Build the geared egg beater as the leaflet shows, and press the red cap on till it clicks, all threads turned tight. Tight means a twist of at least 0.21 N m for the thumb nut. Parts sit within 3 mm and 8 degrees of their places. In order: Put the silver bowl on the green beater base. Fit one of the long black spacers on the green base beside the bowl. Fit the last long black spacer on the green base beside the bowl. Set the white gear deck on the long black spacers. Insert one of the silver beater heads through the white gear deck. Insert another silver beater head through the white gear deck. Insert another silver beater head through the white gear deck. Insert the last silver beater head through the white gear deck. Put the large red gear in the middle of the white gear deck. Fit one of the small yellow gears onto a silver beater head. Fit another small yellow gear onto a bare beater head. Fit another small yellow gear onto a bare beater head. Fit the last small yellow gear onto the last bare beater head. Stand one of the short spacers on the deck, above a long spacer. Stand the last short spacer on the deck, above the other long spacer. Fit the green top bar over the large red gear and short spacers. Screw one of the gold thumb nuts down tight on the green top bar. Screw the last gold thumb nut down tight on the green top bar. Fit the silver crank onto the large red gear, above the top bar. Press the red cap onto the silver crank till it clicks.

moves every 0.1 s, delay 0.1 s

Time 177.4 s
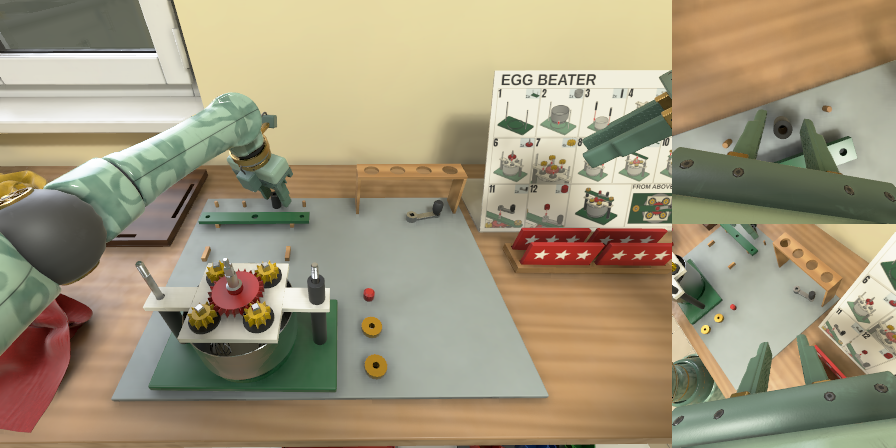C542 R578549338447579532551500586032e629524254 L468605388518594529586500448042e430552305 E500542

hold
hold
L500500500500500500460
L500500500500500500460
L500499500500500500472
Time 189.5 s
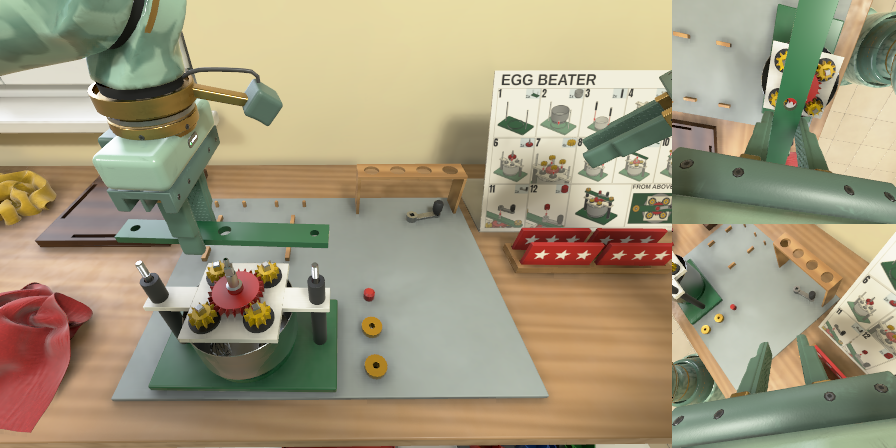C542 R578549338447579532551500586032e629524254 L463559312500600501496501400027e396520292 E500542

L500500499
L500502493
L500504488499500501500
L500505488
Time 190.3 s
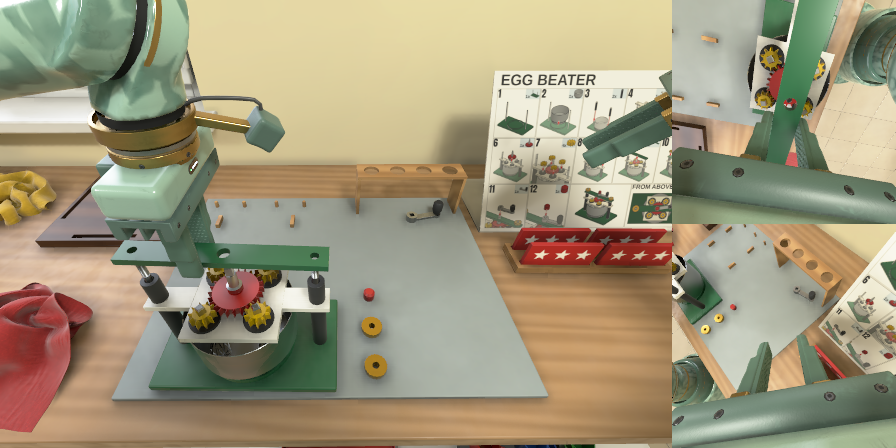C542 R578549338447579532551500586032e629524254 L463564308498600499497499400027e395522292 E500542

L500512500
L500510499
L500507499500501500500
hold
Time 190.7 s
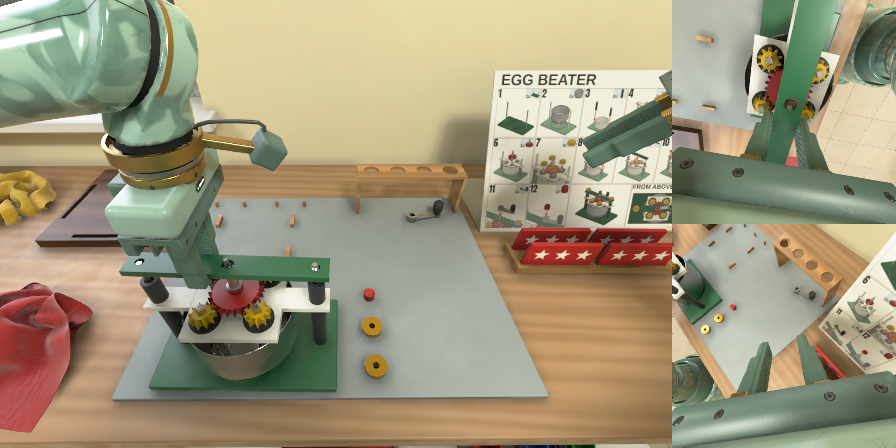C542 R578549338447579532551500586032e629524254 L463568308498600499497499400027e395525292 E500542

L500501499
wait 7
L500500499
L499501499
L499502499500500500500
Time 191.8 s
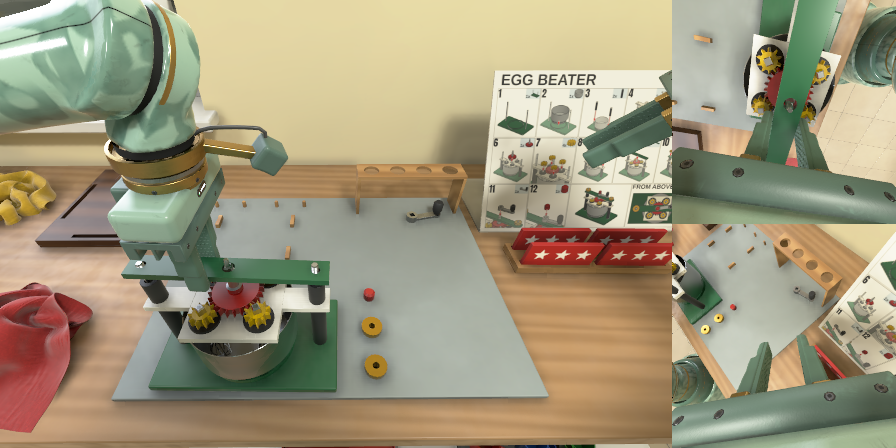C542 R578549338447579532551500586032e629524254 L463569308498600499497499400027e395526292 E500542

hold
L500501499
L500501499
L500501499
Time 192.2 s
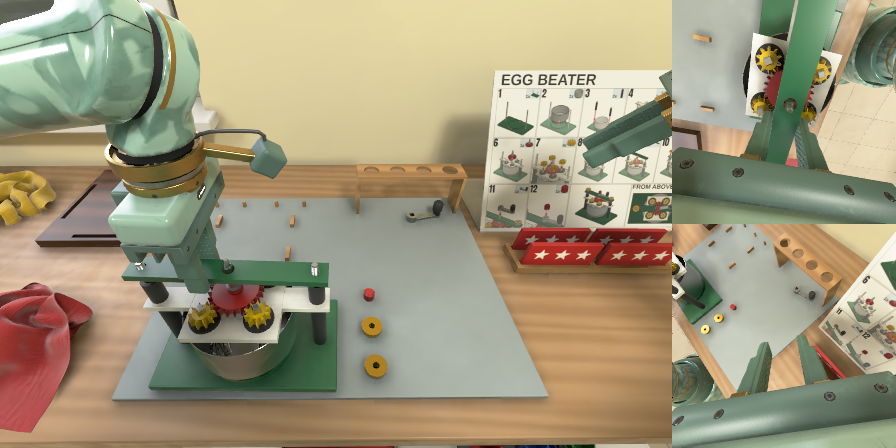C542 R578549338447579532551500586032e629524254 L462569308498600499497499400027e395526292 E500542

L500501499
L500502499
L500502499
L500502499
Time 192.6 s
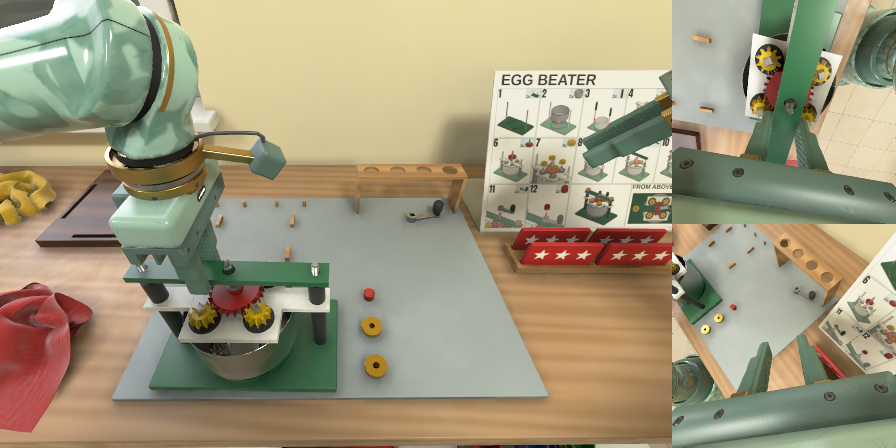C542 R578549338447579532551500586032e629524254 L463570308499600499498499400027e394527292 E500542

L500502499
L500502499
hold
hold
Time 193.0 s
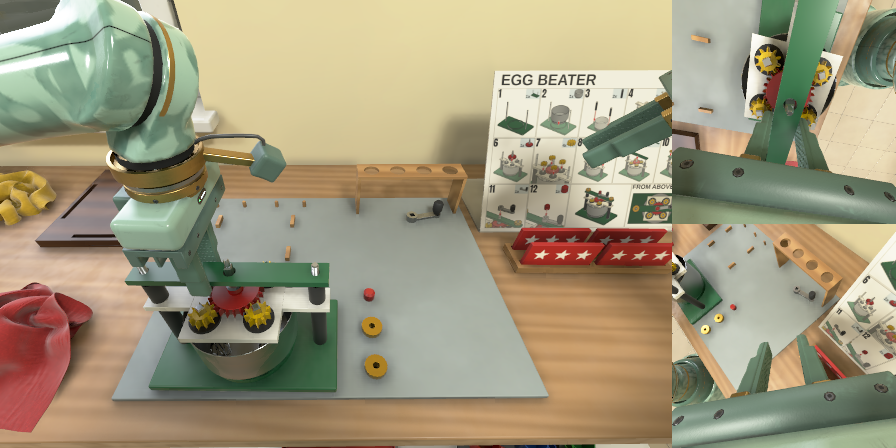C542 R578549338447579532551500586032e629524254 L463571307499600499498499400027e394527292 E500542

L500490499
L500480499
L501474499
L500476499
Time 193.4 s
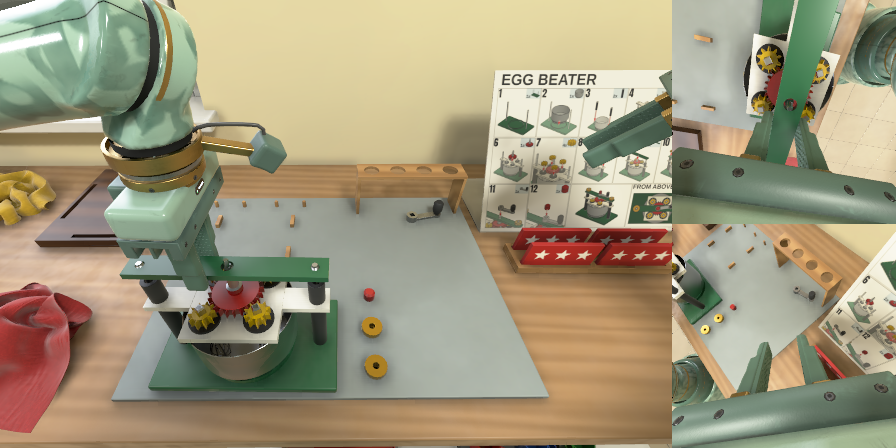C542 R578549338447579532551500586032e629524254 L463565307498600499497499400027e395521292 E500542

L500485499
L500494500
L500499500
hold
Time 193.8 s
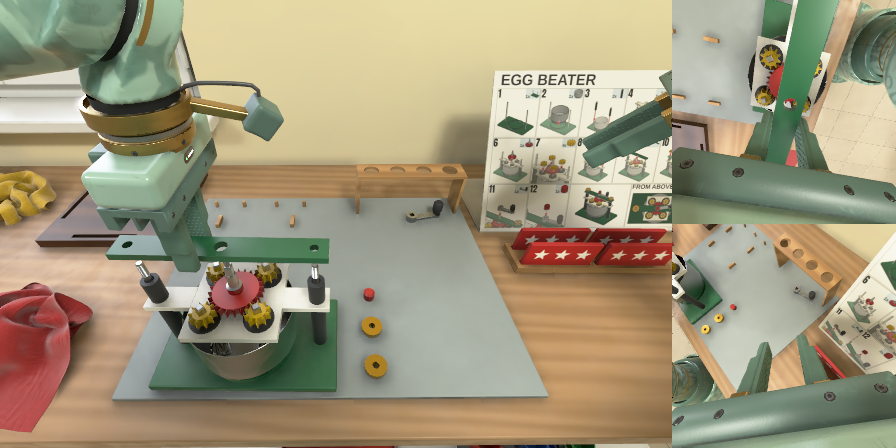C542 R578549338447579532551500586032e629524254 L463560307498600499497499400027e396519291 E500542

hold
hold
L493498506
L487497513
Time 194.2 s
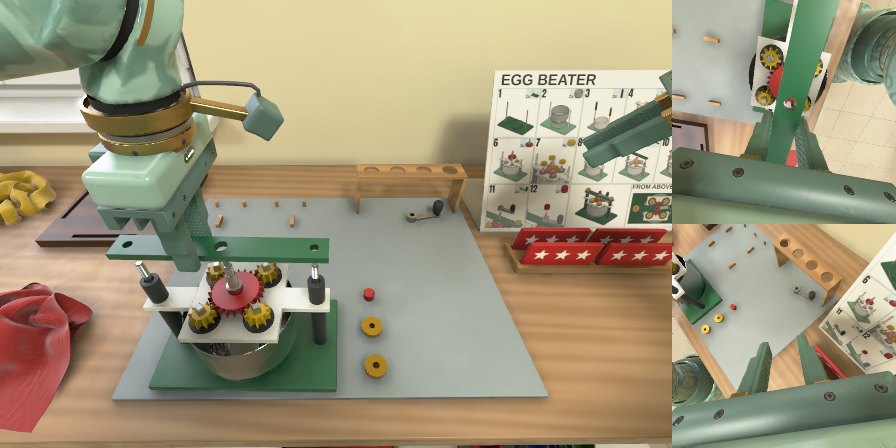C542 R578549338447579532551500586032e629524254 L462560308498600499497499400027e395519291 E500542

L484497516
L485497515
L491498509
hold
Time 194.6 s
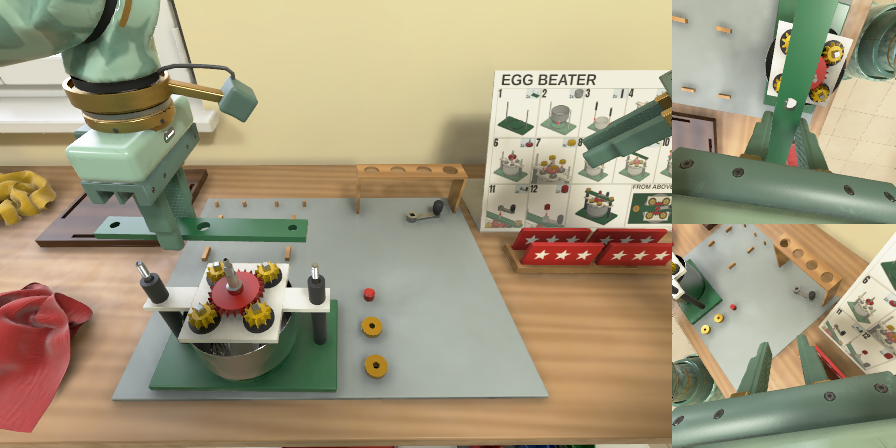C542 R578549338447579532551500586032e629524254 L456559314498600499497499400027e392520289 E500542

hold
hold
L505501495
L509503490500500501500
L511505488e508502506
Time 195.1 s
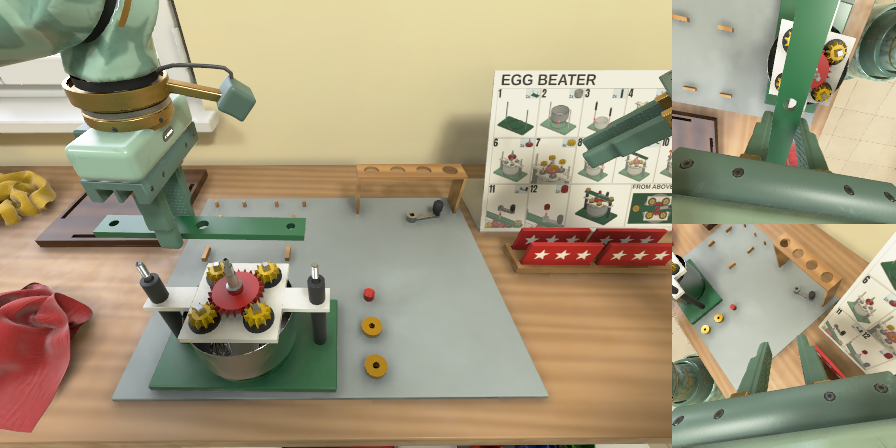C542 R578549338447579532551500586032e629524254 L457560313498600499497499400027e393520290 E500542

L511505488500500501500
L510505489
L509505490
L506505494
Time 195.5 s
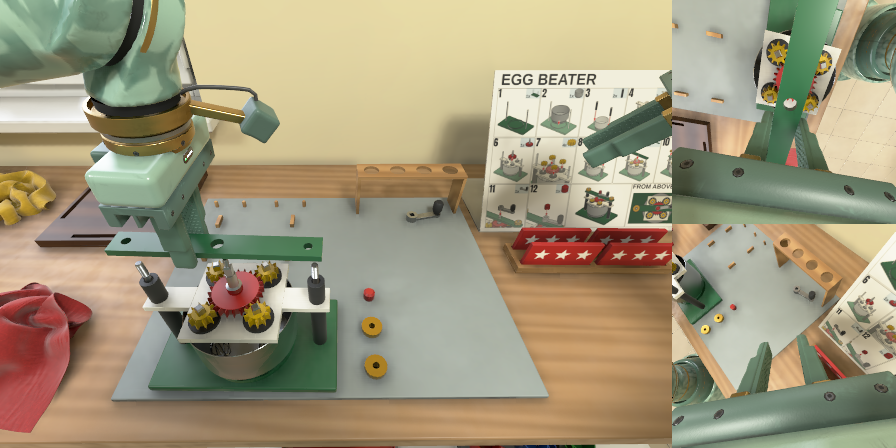C542 R578549338447579532551500586032e629524254 L462562308496600499497499400027e396520292 E500542

L502507498
L500510499
L500512499
L500512499500500501500
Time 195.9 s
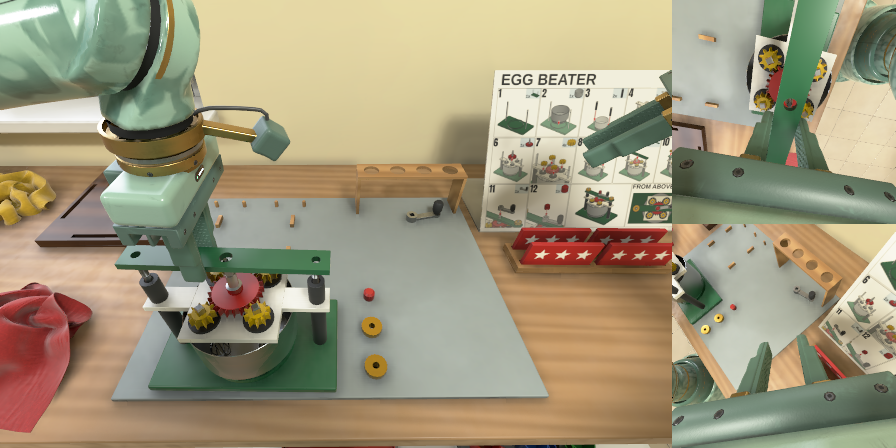C542 R578549338447579532551500586032e629524254 L463565307497600500497499400027e396523292 E500542

L500513499
L500514499
hold
hold
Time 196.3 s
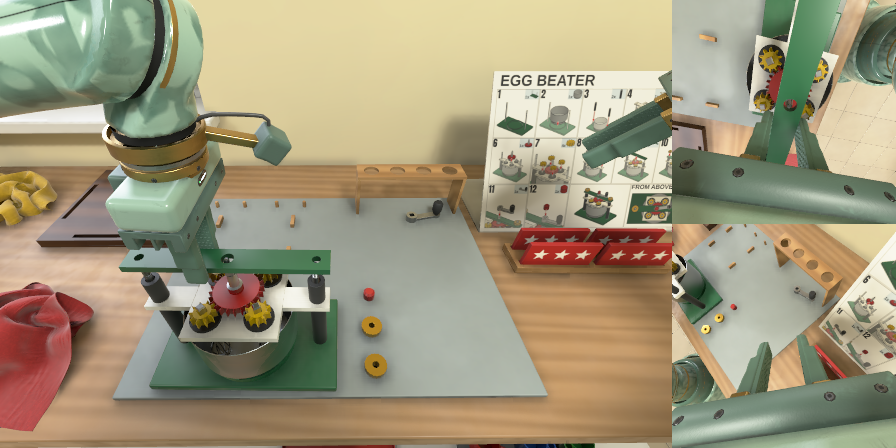C542 R578549338447579532551500586032e629524255 L463566308496600501498501400027e396522293 E500542

L500504499
L500495500
L500493500
hold
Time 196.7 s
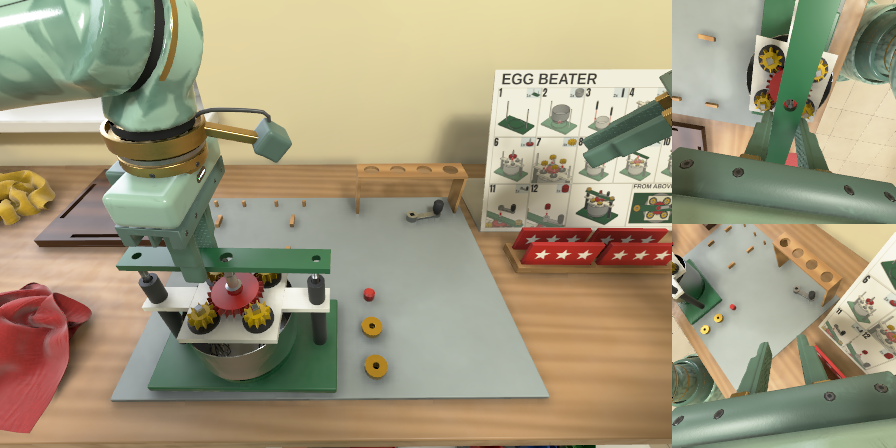C542 R578549338447579532551500586032e629524254 L463564308496600499497499400027e397521292 E500542

hold
hold
hold
hold
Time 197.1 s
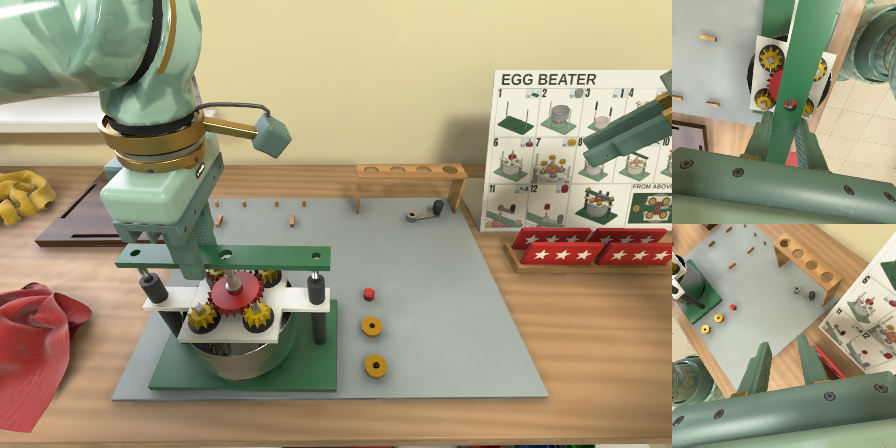C542 R578549338447579532551500586032e629524254 L463564308496600499497499400027e397521292 E500542

L500502498500500502500
L500505497501499503500
L500508498
L500510498500500501500
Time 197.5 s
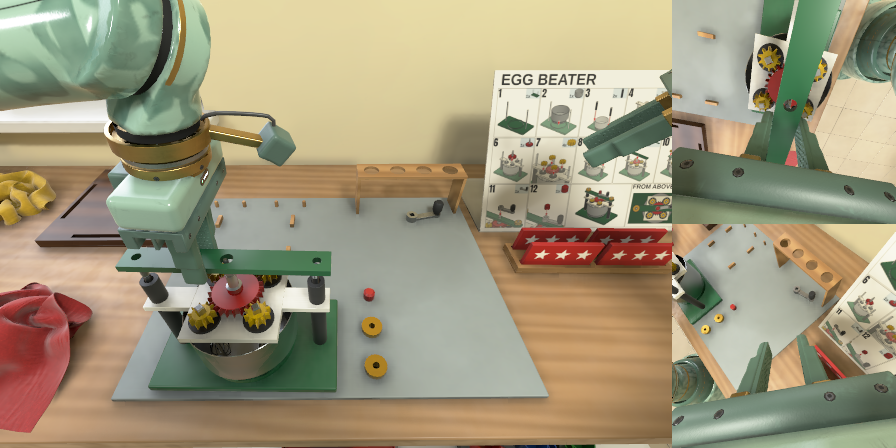C542 R578549338447579532551500586032e629524254 L463565307494600500498500400027e397521293 E500542

L499511499
L499513499
L499514499
hold
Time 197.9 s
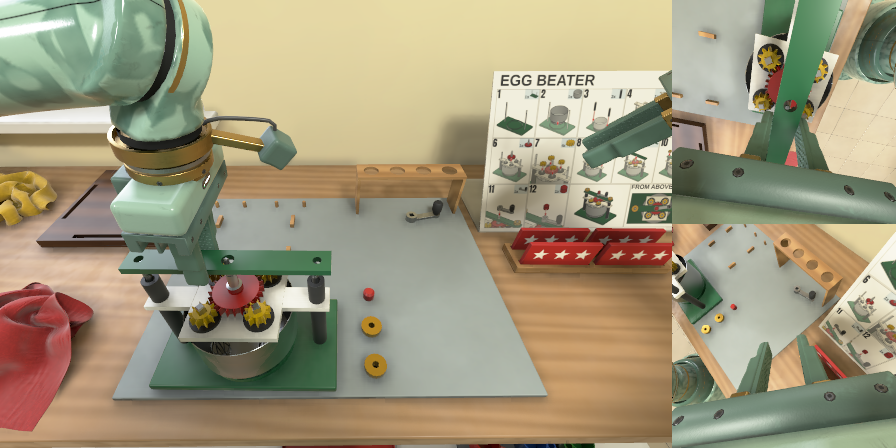C542 R578549338447579532551500586032e629524255 L463566308493600501498501400027e397521293 E500542

hold
L499504499
L499496499
L500494499
hold
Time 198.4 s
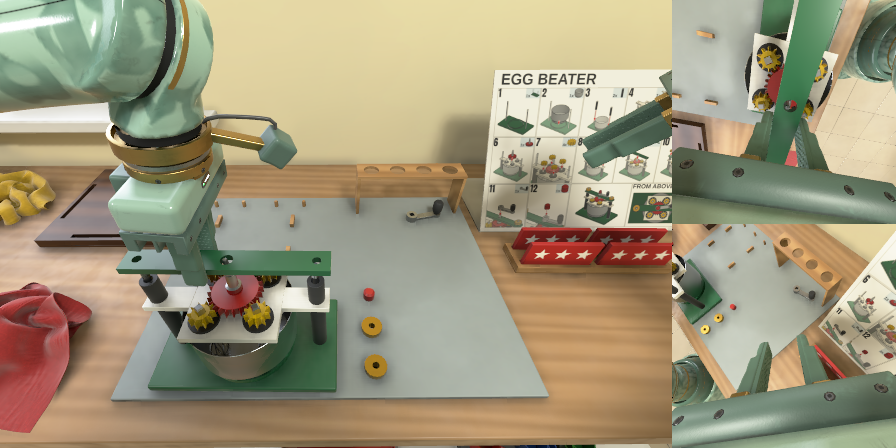C542 R578549338447579532551500586032e629524254 L463564307493600500498500400027e398519292 E500542

L500498499
hold
hold
hold
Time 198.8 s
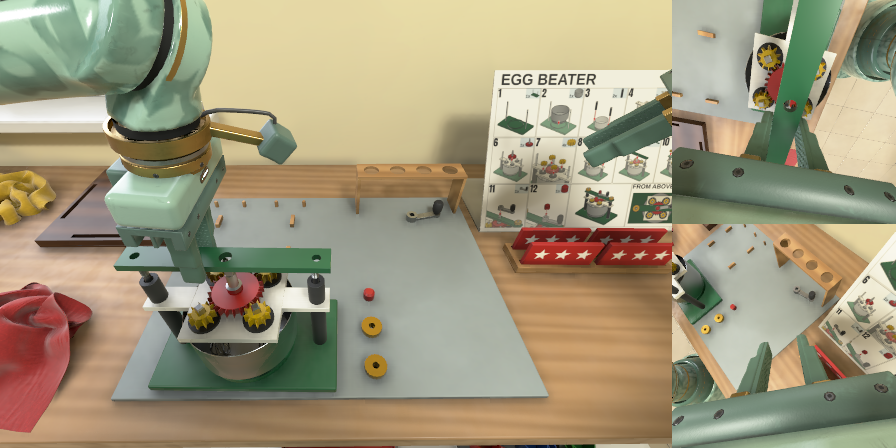C542 R578548338447579532551500586032e629524254 L463564307492600500498500400027e398519292 E500542

L501502499500500501500
L501506500501501502500
L501509500501501502500
L500510500500500501500e502510504
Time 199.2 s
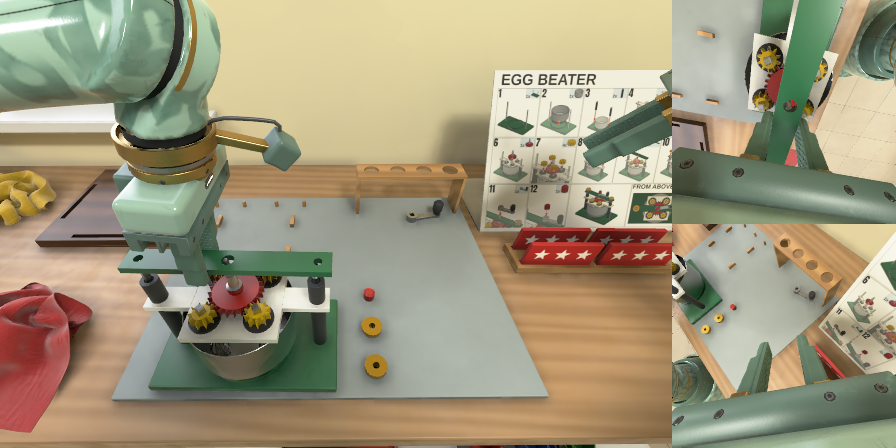C542 R578548338447579532551500586032e629524254 L463566307491600501497501400027e399519293 E500542

L500512499
L500514499
hold
hold
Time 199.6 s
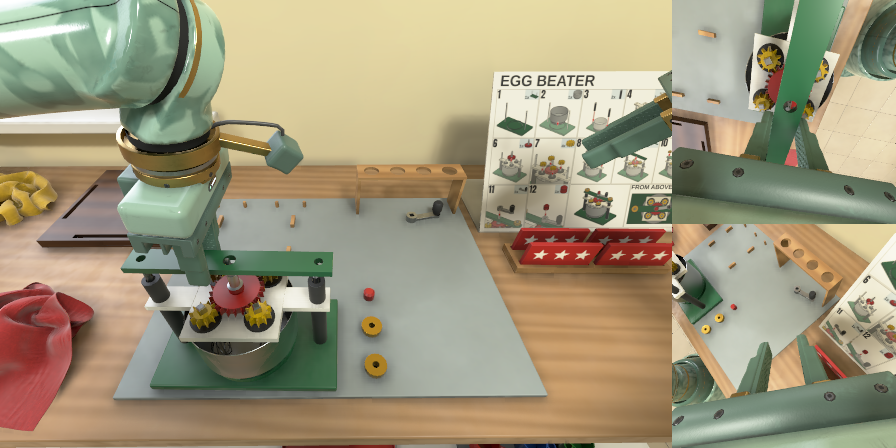C542 R578549338447579532551500586032e629524255 L463566308490599502497501400027e399520294 E500542

hold
L499504499
L500496500
L500494500
hold
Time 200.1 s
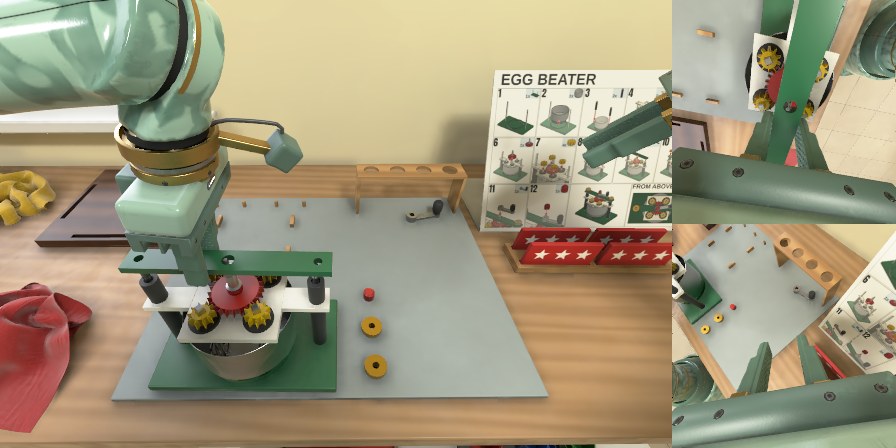C542 R578549338447579532551500586032e629524254 L463565307490600500497500400027e399519293 E500542

hold
hold
hold
hold
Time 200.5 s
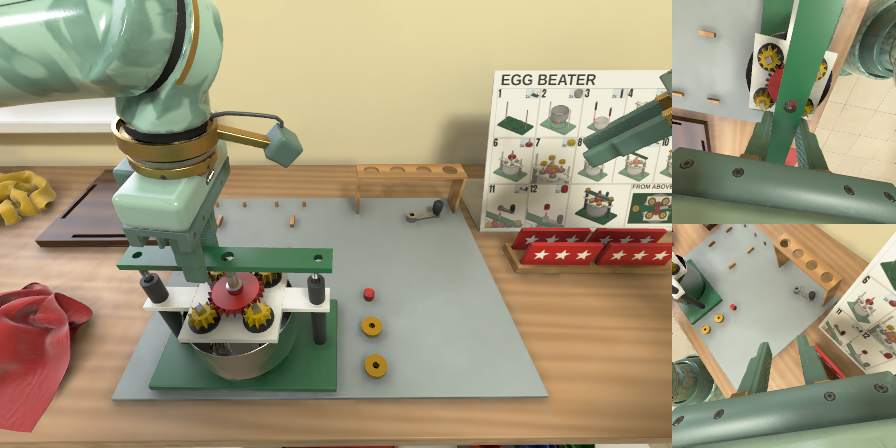C542 R578549338447579532551500586032e629524254 L463564307490600500497500400027e399519293 E500542

L498501500500499500500
L496503501
L497502500500499500500
hold
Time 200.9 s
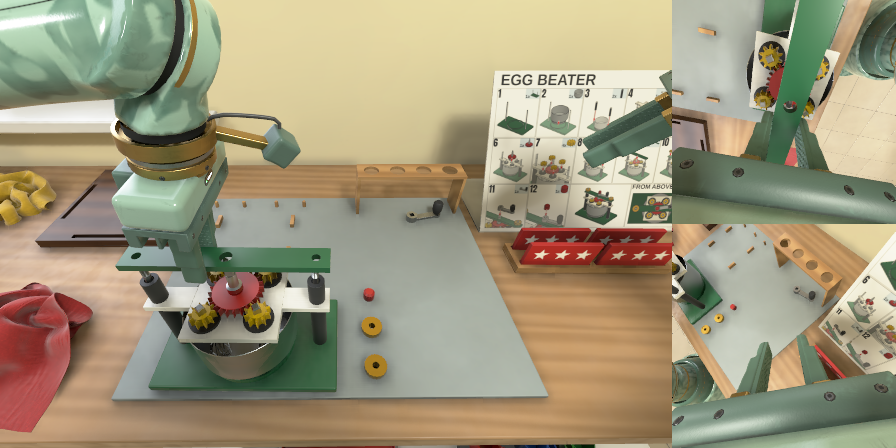C542 R578549338447579532551500586032e629524254 L462565308490600500498500400027e398519293 E500542

hold
hold
L500502500
L500505500
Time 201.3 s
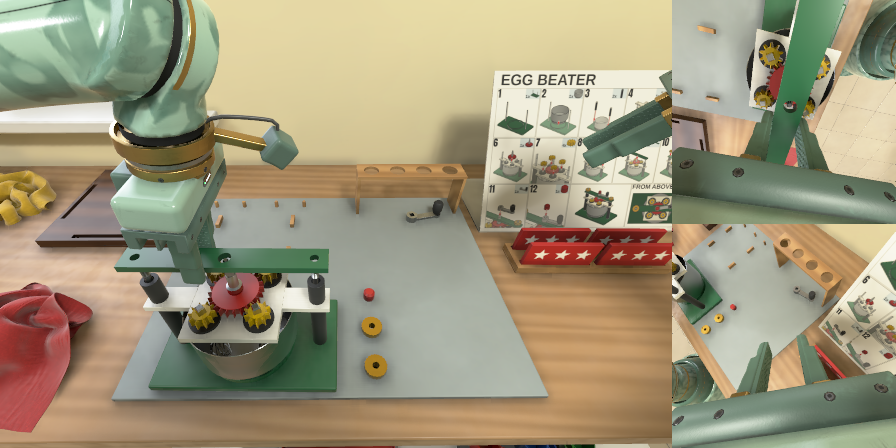C542 R578549338447579532551500586032e629524254 L462565308490599500499500400027e398520293 E500542

L500506500
L500506500
L499506499
L499505499
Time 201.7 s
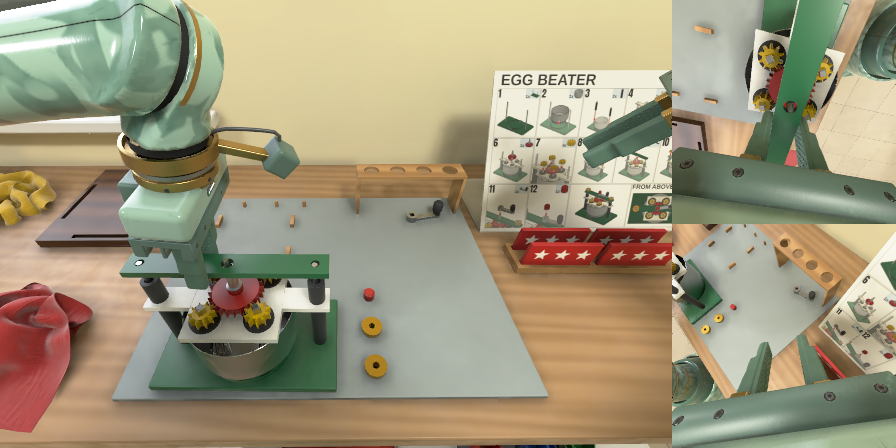C542 R578549338447579532551500586032e629524254 L462568308490599500499500400027e398522293 E500542

L500503500
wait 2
L500499499
hold
L500501499
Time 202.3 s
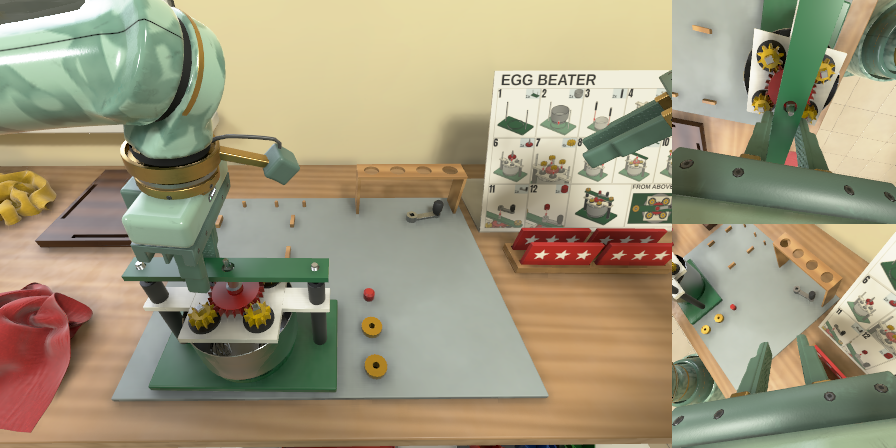C542 R578549338447579532551500586032e629524254 L462569308490599500499500400027e398522294 E500542

hold
L500502499
L500502499
L500502499
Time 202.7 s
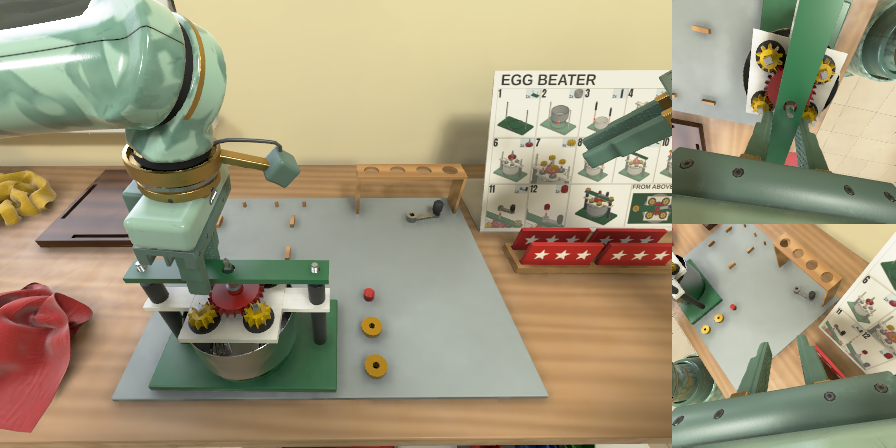C542 R578549338447579532551500586032e629524254 L462570307490599500499500400027e398523294 E500542

hold
L500501499
L500502500
hold
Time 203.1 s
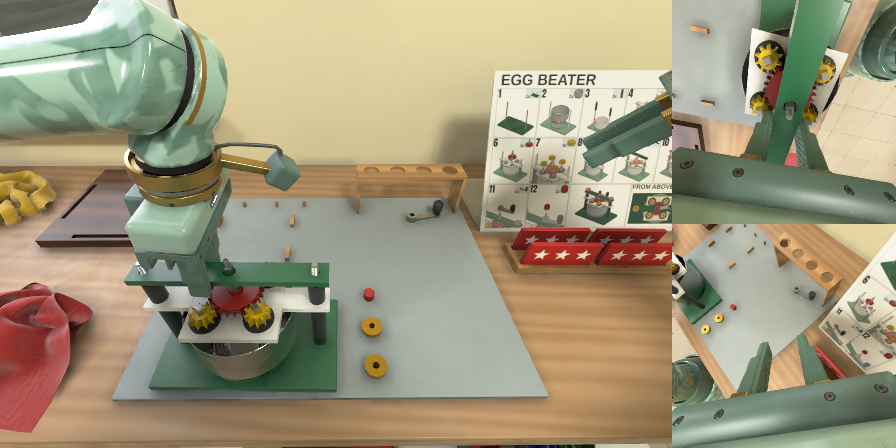C542 R578549338447579532551500586032e629524254 L462571307490599500499500400027e398524294 E500542

hold
hold
L500501499
L499502499500501500500
L499502499
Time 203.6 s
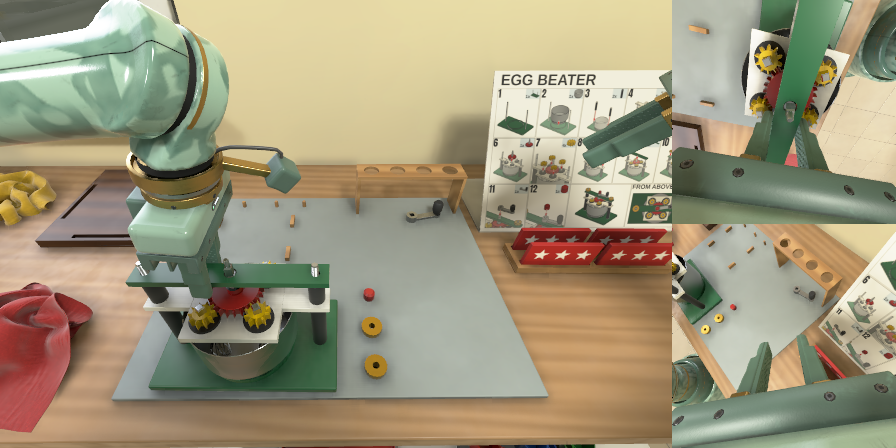C542 R578549338447579532551500586032e629524254 L462572307490599500498500400027e398524294 E500542

L500502499
hold
hold
hold
L500500500500500500510
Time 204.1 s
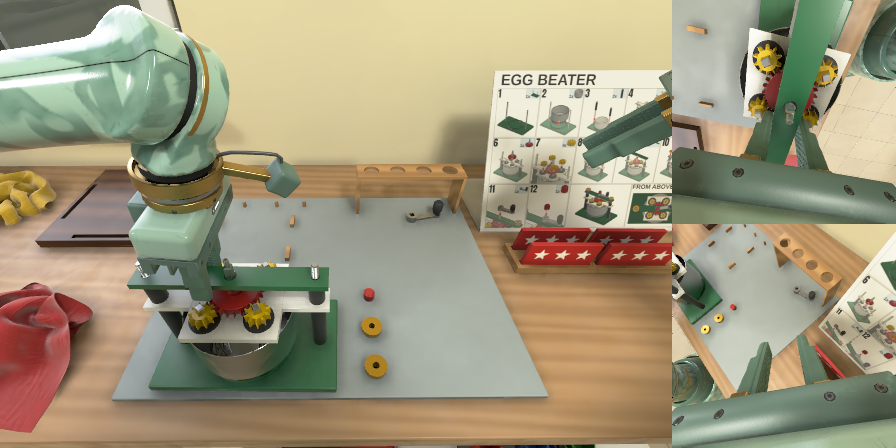C542 R578549338447579532551500586032e629524254 L462573307490599500498500400027e398525294 E500542

L500500500500500500509
hold
hold
L500499499
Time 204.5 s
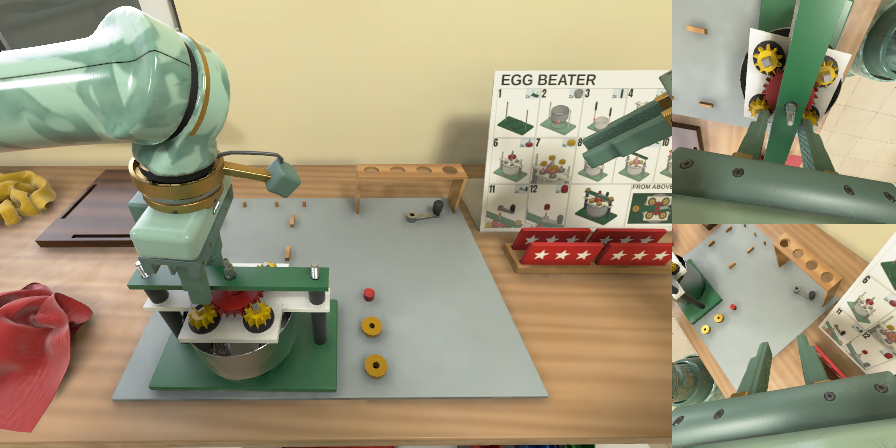C542 R578549338447579532551500586032e629524254 L462573307490599500498500400036e398525294 E500542

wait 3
L500485499
L502470499500500500516
L513467497500499500500
L527472494500498499500e524477505
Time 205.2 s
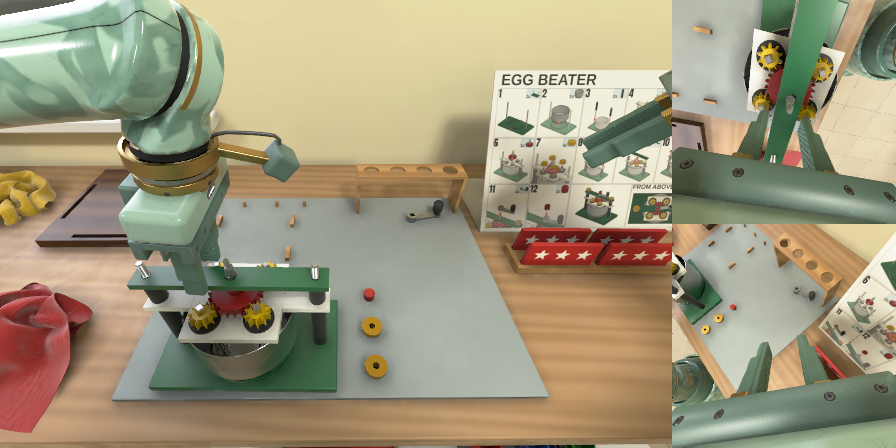C542 R578549338447579532551500586032e629524254 L464565307490600500498500400036e401517293 E500542

L539480492501498499500e535481510
L547486490501498499500e541485512
L551491489500497498500
L551495489500497497500
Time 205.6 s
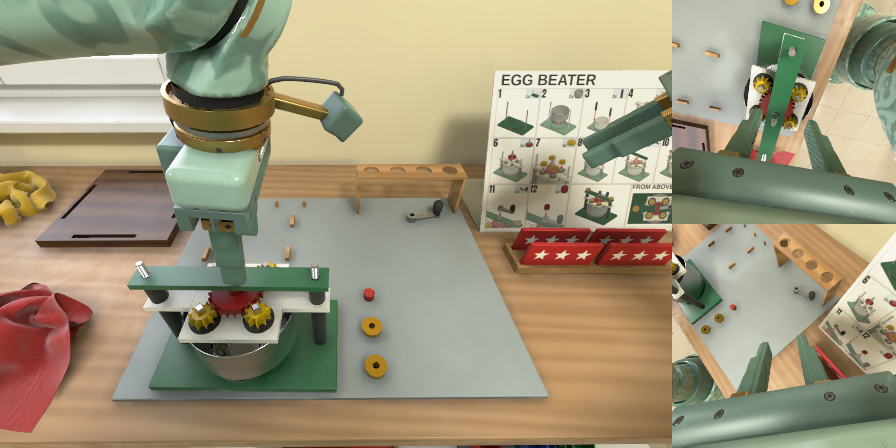C542 R578549338447579532551500586032e629524254 L481556303491600500501500400052e418509297 E500542

L552500489501497497500
L551506490501497498500
L545519491500497498500
L537532493500497497500e531524511
